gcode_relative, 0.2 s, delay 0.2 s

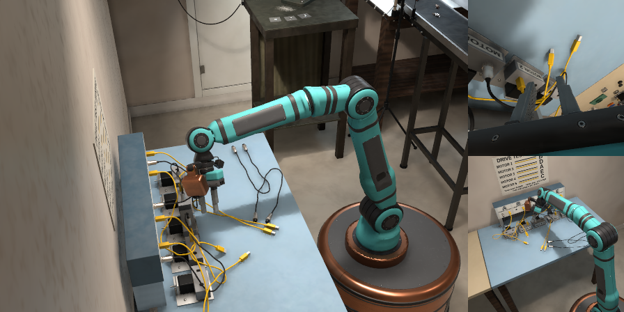R 796 122 137, 6 51 -86, -81 53 26, 31. Base. Camera 1071 1379 1283, -22 -77 -59, -95 31 -4

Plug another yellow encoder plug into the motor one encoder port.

G91 G1 X-0.4 Y1.2 Z-2.1 A0.2 B0.2 C-0.1 S31.5
